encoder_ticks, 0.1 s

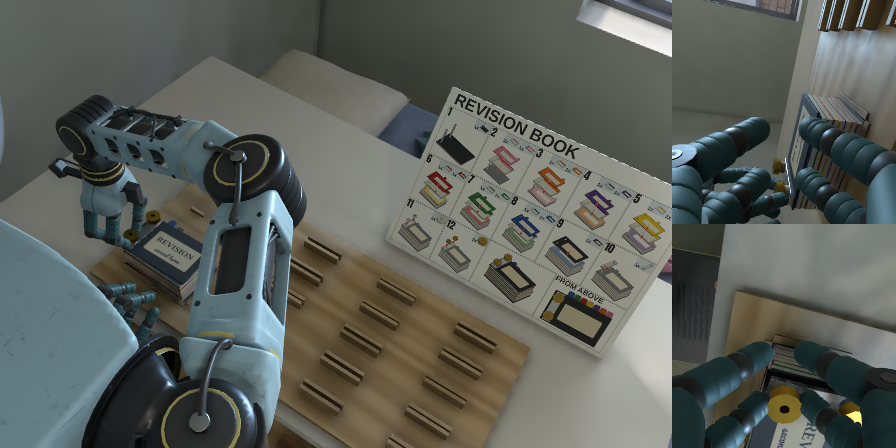R joints 96 -19 -109 71 102 -73 76, 364 168 87, 0 0 -100, 98 19 0, 12, tips 19 -14 131, 19 14 131, -19 17 132, -19 -16 132. L joints 10 32 -104 127 -82 -98 97, 266 45 105, 99 -7 -10, -11 -17 -98, 17, tips 19 17 131, 19 -16 131, -19 -16 131, -19 16 131. Torso joints 671. Base. Camera -67 -373 897, 60 24 -77, 47 -88 9
3135,1833,809,2856,3211,1223,2916,12,19,-14,131,19,14,131,-19,17,132,-19,-16,132,2163,2411,868,3492,1112,929,3155,17,19,17,131,19,-16,131,-19,-16,131,-19,16,131,671,0,0,2048

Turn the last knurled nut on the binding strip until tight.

3138,1832,807,2857,3214,1224,2927,12,19,-14,131,19,14,131,-19,-10,119,-19,9,120,2163,2411,868,3492,1111,929,3155,17,19,17,131,19,-16,131,-19,-16,131,-19,16,131,671,0,0,2048
